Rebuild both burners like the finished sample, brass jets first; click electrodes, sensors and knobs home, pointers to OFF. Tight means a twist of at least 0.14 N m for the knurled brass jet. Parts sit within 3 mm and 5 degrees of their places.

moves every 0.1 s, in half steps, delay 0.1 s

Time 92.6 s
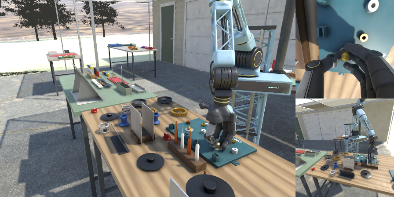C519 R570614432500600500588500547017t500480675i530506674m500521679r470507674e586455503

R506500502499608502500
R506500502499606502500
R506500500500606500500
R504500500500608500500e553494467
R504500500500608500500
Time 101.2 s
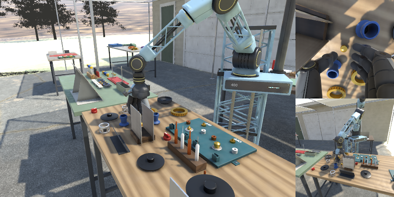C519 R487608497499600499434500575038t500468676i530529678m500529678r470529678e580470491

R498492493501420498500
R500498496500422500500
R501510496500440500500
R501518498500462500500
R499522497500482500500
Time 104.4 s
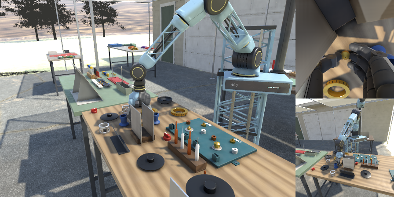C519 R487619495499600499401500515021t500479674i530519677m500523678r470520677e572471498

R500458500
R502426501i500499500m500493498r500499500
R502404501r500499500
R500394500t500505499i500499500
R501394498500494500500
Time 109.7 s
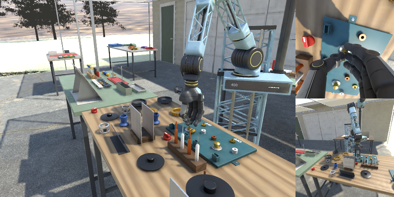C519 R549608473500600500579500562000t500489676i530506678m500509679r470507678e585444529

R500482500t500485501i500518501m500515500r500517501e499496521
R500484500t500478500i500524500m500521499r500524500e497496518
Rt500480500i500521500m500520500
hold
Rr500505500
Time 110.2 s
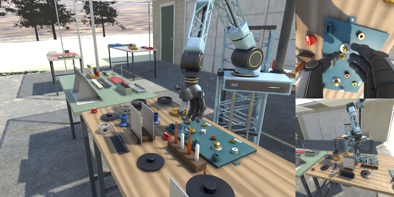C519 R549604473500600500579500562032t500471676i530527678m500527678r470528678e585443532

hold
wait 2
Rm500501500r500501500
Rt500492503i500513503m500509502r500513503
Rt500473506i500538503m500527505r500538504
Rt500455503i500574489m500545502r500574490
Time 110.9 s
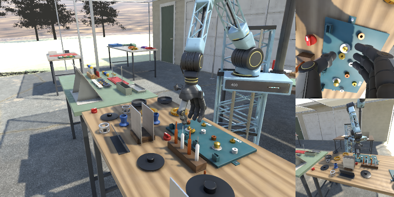C519 R549605473500600500579500562052t500462678i530540680m500537680r470540680e585443532

Rt500452497i500568483m500547497r500568483
Ri500552477m500533495r500551476
Rt500480495i500523486m500516496r500524484
Ri500512490r500512491
Rr500506495
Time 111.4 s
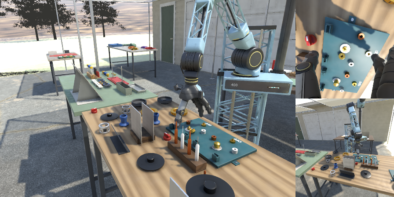C519 R549605473500600500579500562152t500411677i530621660m500590679r470620660e585443532

Rt500500499m500499499
R501500498504500501500t500504500m500495500
R502502494507500505500t500507500m500492500
R506504489512502507500t500509500m500490500
R508504486520502510500t500510500m500490500
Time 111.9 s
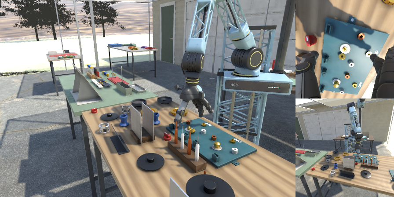C519 R549605472498600503579499562146t500414677i530619662m500583678r470624657e586443530

R507506481525504512500t500509499m500490499e517514432
R508506478530504516500t500507499m500490499e517520425
R508506479532504516500t500506500m500490500
R508506478530506516500t500506499m500490500
R506506479526506516500t500507500m500489501
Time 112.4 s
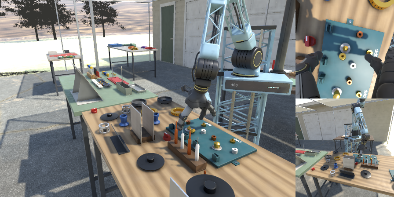C519 R551606468488595528582493557118t500426676i530619662m500567678r470624657e590448512

R506506485523504513500t500508499m500488500
R506506489518502509500t500509500m500488500
R503506493511502506500t500509500m500489500
Rt500509500m500489500
R500502500t500509500m500489500
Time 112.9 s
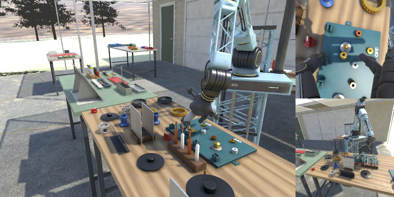C519 R552608465482588543584491553090t500437676i530619662m500550678r470624657e593454498

Rt500509500m500488500
Rt500509500m500488500
Rt500509500m500488500
R500500500t500510500m500495500
Rt500511500m500495500
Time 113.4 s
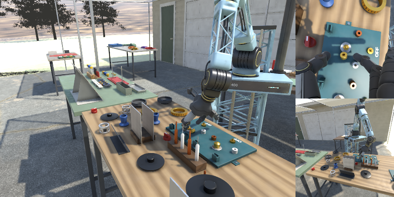C519 R552608465481588543584492554058t500450676i530619662m500532678r470624657e593454498

Rt500512500m500497500
Rt500512500m500497500
Rt500512500
Rt500502499i500505496m500495499r500500501
Rt500501500i500505495m500499500r500501500
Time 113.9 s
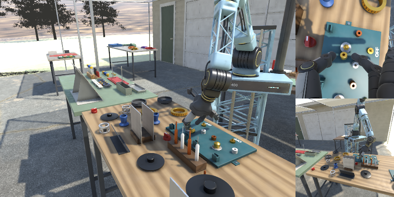C519 R552608465481588543584492554041t500465676i530619662m500529678r470624657e593455498

Rt500503500
Rt500502500m500499500r500499501
R500504500t500501500m500501500r500499500
R500510500t500503500
R500520500t500503499i500505496m500496499r500501499
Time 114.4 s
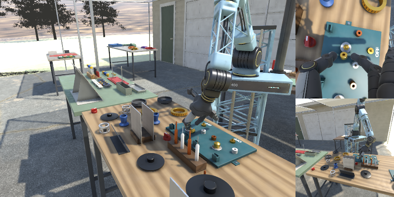C519 R552609465481588543584492554038t500466676i530619662m500527678r470622659e593455497

R502530501t500501500i500506495m500499500
R501534503t500503500m500499500
R501528503t500502500i500503497m500498500
R500516500t500506499i500498501m500492498r500500499
Rt500505499i500493506m500490497r500495504
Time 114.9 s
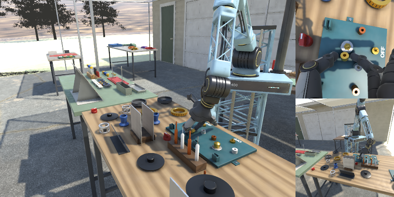C519 R552615465481588543584492553031t500470675i530624658m500525678r470622660e591458494

Rt500508498i500492506m500488496r500493506
Rt500508498i500492506m500490497r500493505
Rt500508499i500492506r500495503
Ri500492505r500496503
Ri500492505m500493498r500493504
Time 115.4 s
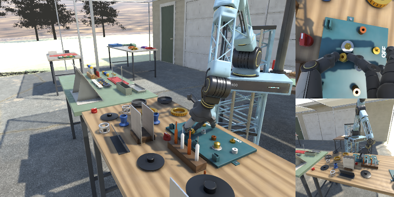C519 R552615465480588543584493553019t500474674i530613666m500516675r470610668e591458494

Rt500508499i500492505r500493504
Rt500508498i500492505m500492498r500496502
Ri500492505r500495502
Ri500493504r500495503
R501504503t500506499m500494498r500494503
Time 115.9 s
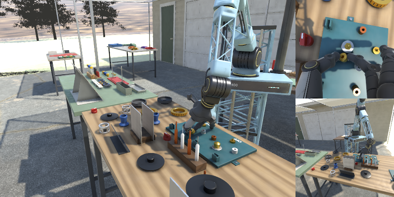C519 R552615465480588543584493554018t500475675i530600674m500516676r470602673e591458494

R502500501t500505499m500496499r500495502
R504498495r500497501
R506500489t500504499i500499500m500497499r500497501
R512500479503502499500m500496499r500499500
R518502468501504498500t500503500m500497499r500501500
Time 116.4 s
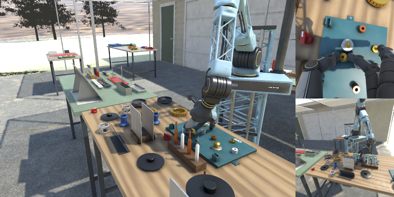C519 R553615463481588544584492553018t500475675i530597676m500517676r470596676e591459493

R527502463500506500500i500502499m500496499r500503499
R530502464500506500500t500502500r500503498
R535500475500504500500i500504498m500499500r500503498
R539500487500504500500t500502500i500504498m500499500r500504498
R543500499500504500500t500498501i500526483m500505502r500526483
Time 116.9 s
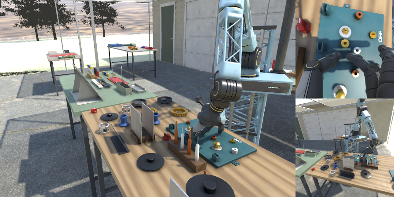C519 R560615455483588545587491549012t500478675i530599674m500514676r470599674e593461489

R530500505t500501501i500525483m500501502r500525483
Rt500502501m500500502
Rt500503501
R500500500t500504500m500496500
Rt500505500m500495500
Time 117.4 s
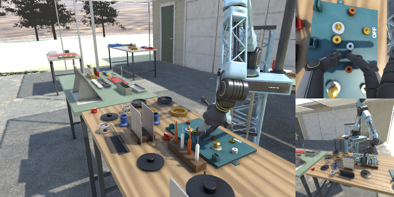C519 R565615455484588545587491548011t500480676i530624657m500515678r470624657e595460488

Rt500505500
Rt500505500m500496500
Rt500502500m500499500
R500496500t500496500m500507500
R500488500t500492500m500511500
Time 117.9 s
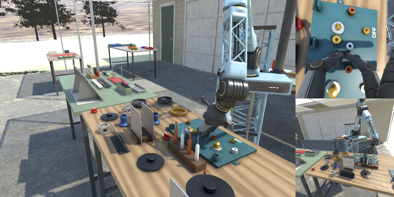C519 R566615456484588545587491548001t500485676i530624657m500510678r470625657e595460488

R497478503496496499500t500489500m500513500
R492470505491494496500t500488500m500513500
R487468512485490494500t500490500m500510500
R481472516480486490500
R476480519475482488500
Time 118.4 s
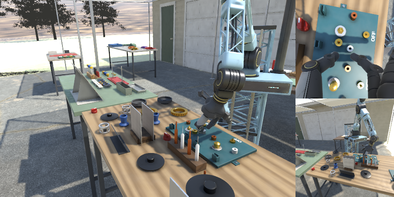C519 R563609457484592537584493554032t500471676i530624657m500527678r470625657e596454496

R473490520471480485500
R473496520472480483500
R473498520472482483500e476480570
R476498519476484485500e479486561
R479498516480486486500e470494557
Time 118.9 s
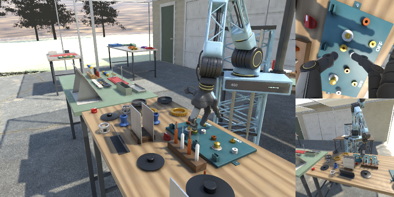C519 R557607462493599510572498569036t500469676i530624657m500529678r470625657e591446515

R482502513485490488500e464502550
R488508508490494492500e467508537
R495510502493496495500e475510521
R500512500e483508504
R500510500e491506496
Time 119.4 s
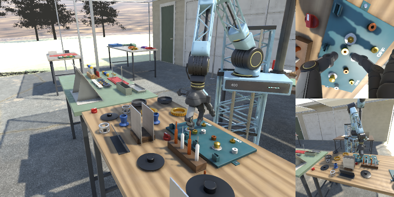C519 R554608464500600500567500575036t500469676i530624657m500529678r470625657e583447526

R500506500e497502497
hold
hold
R500504500
R501512503t500502500m500499500
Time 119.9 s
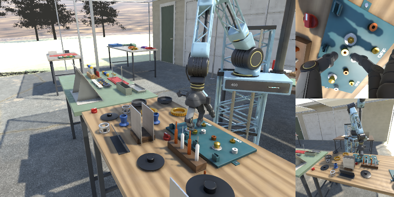C519 R554609464500600499567500575036t500469676i530624657m500529678r470625657e583447526

R501522503t500501500
R501528503t500504499i500499501m500494499r500497502
R500524500501502503500t500502500i500500499m500498500r500501500
R500514500t500502499i500499500m500497499r500500501
R503506499500500500500t500505499i500498502m500493498r500497503
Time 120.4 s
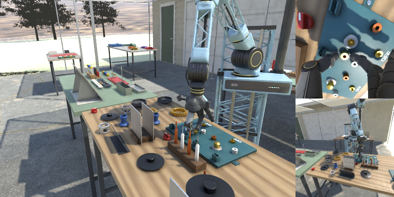C519 R554615464499600500567501574030t500472675i530623659m500525677r470624657e581449523

Rt500501500i500503497m500499500r500500501
Rt500503500i500503497m500496500r500499501
Rt500499501i500505496m500502502r500504497
Rt500503501m500498501
Rt500503501m500497501
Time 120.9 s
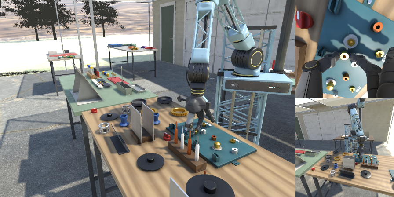C519 R554615464499600500567501574025t500474676i530621660m500522678r470624658e580450522

Rt500504500m500495500
Rt500501500m500499500
Rt500503499i500501499m500494498r500499500
Rt500507498i500497502m500489496r500496503
Rt500509497i500493506m500487495r500492506
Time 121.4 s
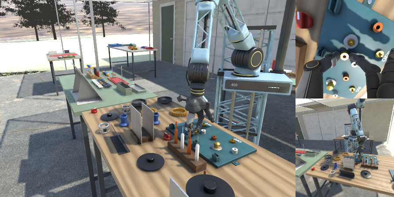C519 R554615464499600500567501574021t500476676i530622660m500520678r470621660e580450522

Ri500492507r500493506
Rt500509497i500494505m500487495r500495504
Ri500495504r500497502
Ri500496503
Ri500497502r500498501
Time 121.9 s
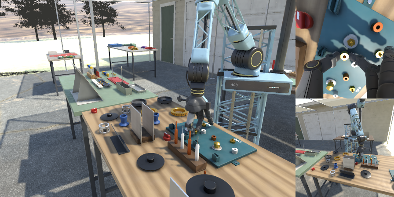C519 R554615464499600500567501574019t500477676i530611668m500519678r470610669e580450522

R500496500i500498501r500498501
R500482500r500496502
R504470501i500498501r500495503
R519470501500502500500i500496502r500495503
R541478498500504500500i500495503r500495503
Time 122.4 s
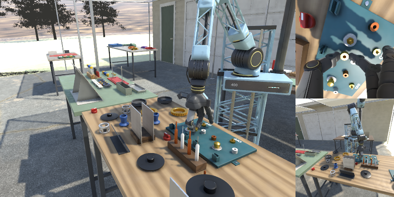C519 R555611464499600500567501574019t500477676i530607670m500519678r470605672e582448524

R574488496500508500500i500495503
R598496494500512500500i500495502r500498501
R605500495500512500500
R596502495501510498500
R571510499501508498500i500495502r500499500
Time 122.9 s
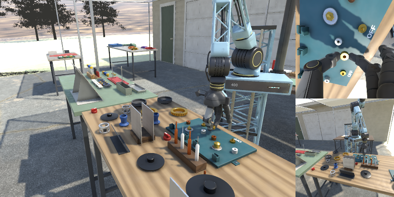C519 R577609463499600499574501568019t500477676i530599674m500519678r470600674e594442520

R545520500501506498500
R522526500
R504524500r500497501
R500514500
Rr500496501
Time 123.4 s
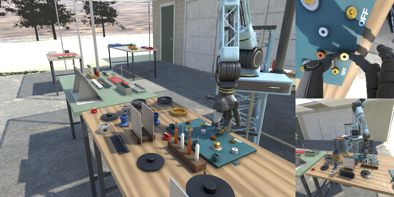C519 R585615462500600500576500565019t500477676i530595676m500519678r470598675e597443514

hold
hold
R502500501
R505502504
hold
R502502501
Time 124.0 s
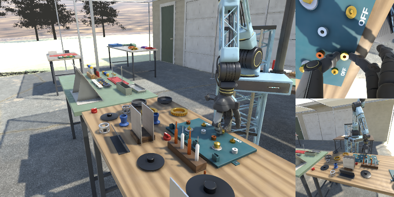C519 R586615463500600500576500565019t500477676i530595676m500519678r470594676e597443514

R500502500
Rt500507498m500490497
Rt500502499m500497499
Rt500499500m500501500
hold
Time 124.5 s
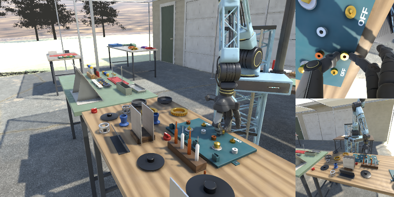C519 R586615463500600500576500565020t500477676i530595676m500520678r470594676e597443513

Rt500499500
Rt500499500m500501500
Rt500497500i500502499m500503500r500502499
Rt500494500i500511494m500507500r500511495
Ri500517491m500505500r500516491
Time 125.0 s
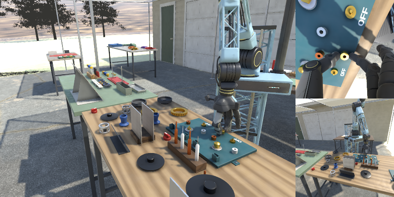C519 R586615463500600500576500565024t500475676i530595676m500522678r470595676e597443513

Rt500497500i500517490r500520488
R500500500501500503500i500515490r500518488
R500500500503500503500i500513490r500514490
R503498499506500507500i500510492r500508494
R503498499513500511500r500504496
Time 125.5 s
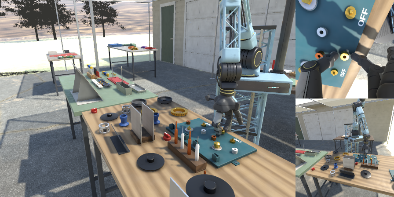C519 R586615463499600501576500565034t500470676i530618662m500527678r470620661e598443512

R504498495518500515500r500502498e542504456
R504498495523500519500i500502499
R503500497524500522500
R504500495524500522500
R504500495524500522500
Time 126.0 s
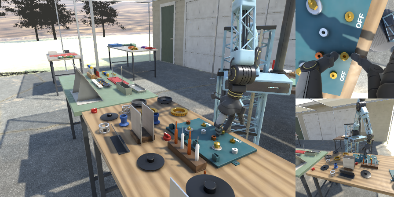C519 R587615462485597517576500565034t500470676i530625657m500527678r470624657e609444500

R503500497524500522500i500502498
R503502497524500522500
R502502494524500522500
R504504495524500522500
R503504497524500522500
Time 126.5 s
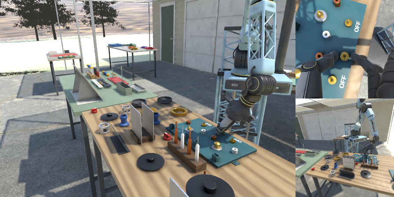C519 R587615462468587538576500565034t500470676i530623658m500527678r470624657e619451485

R505504498524500522500
R503504497524500522500
R503506497524500522500
R503506497524500522500
R503506497524500522500
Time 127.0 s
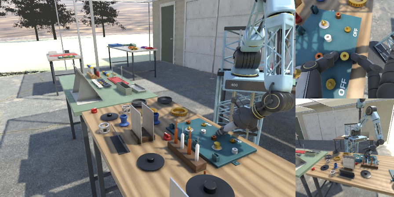C519 R588616461453569555576500565034t500470676i530623658m500527678r470624657e627463470

R503506499523500519500
R503508499521500519500
R500506500516500515500
R500504500510500508500
R500500500505500504500
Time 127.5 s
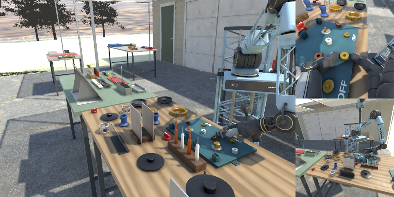C519 R588617461443548567576500565034t500470676i530623658m500527678r470624657e633477457

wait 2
R500500500
hold
R498500499
R497500501500498500500t500502500i500502498m500498500
Rt500503499i500501499m500495499r500499501
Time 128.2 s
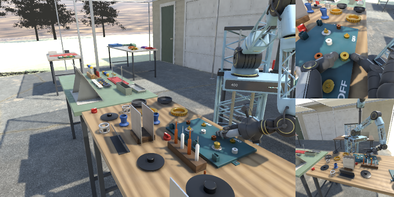C519 R588617461442545568576500565034t500470676i530623658m500527678r470624657e634478456

Rt500502500i500502498m500499500r500501500
Rt500502500i500502498m500499500
Rt500504500m500496500
Rt500505500m500495500
Rt500505500m500495500
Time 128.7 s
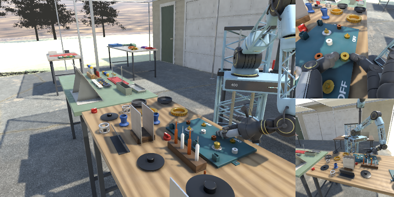C519 R588617461442545567576500565027t500473676i530622660m500524678r470624658e634478456

Rt500505500m500495500
Rt500501499m500498499
Rt500503498i500501499m500493497r500499500
Rt500507497i500497502m500488495r500495504
Rt500508497i500493505m500487495r500492506
